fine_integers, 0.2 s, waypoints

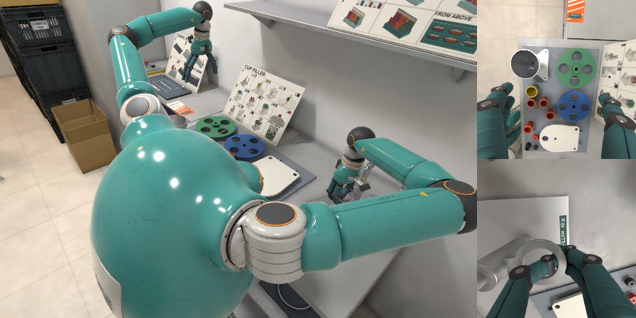R 460 -151 117, -2 -1 -100, -96 28 2, 0, tips 0 2 142, 12 1 145, -12 1 145. L 395 537 336, 0 12 -99, 100 -1 0, 126, tips 0 75 145, 12 -74 147, -12 -74 147. Base. Camera -202 -384 748, 53 58 -62, 76 -65 4
45978,-15087,11695,18747,-24945,-51,0,0,183,14180,1152,119,14530,-1152,143,14536,39457,53725,33568,-21634,-21499,-1283,12610,0,7515,14544,1152,-7405,14655,-1151,-7405,14655,0,0,0

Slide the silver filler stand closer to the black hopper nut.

46513,-15253,12319,18739,-25045,-5,0,0,2455,12492,1151,-2211,13125,-1151,-2198,13128,39454,53731,33553,-21628,-21494,-1277,12610,0,7515,14544,1151,-7405,14655,-1152,-7405,14655,7,-9,2
